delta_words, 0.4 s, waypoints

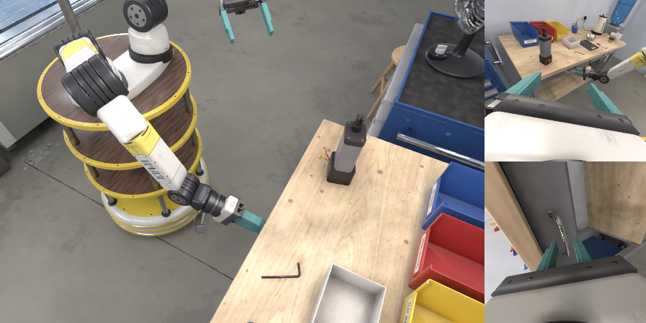R 65 865 425, 87 42 -26, -38 90 21, 36. L 27 522 890, 28 45 -85, -96 4 -29, 110. Camera 1676, 0 79 62, 100 0 0

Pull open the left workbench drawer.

R right 32 down 15 near 10 tipaway 1 tipleft 2 L right 0 tipaway 0
